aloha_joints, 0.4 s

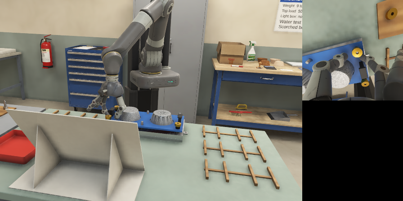R joints 6 35 -48 116 22 53 51, 399 -341 90, 0 0 -100, -77 -64 0, 33, tips 0 -26 176, 30 125 157, 0 30 179, -30 125 156. Torso joints 781. Base. Camera 1505 -610 549, -87 37 -32, 38 92 4
[0.105, 0.607, -0.830, 2.016, 0.389, 0.922, 0.894, 0.22, 0.000, -0.026, 0.176, 0.030, 0.125, 0.157, 0.000, 0.030, 0.179, -0.030, 0.125, 0.156, 0.781, 0.000, 0.000, 0.000]

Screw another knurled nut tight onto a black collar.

[0.206, 0.598, -0.776, 1.996, 0.345, 0.918, 0.692, 0.18, 0.000, -0.027, 0.176, 0.030, 0.124, 0.157, 0.000, 0.024, 0.178, -0.030, 0.125, 0.156, 0.781, 0.000, 0.000, 0.000]
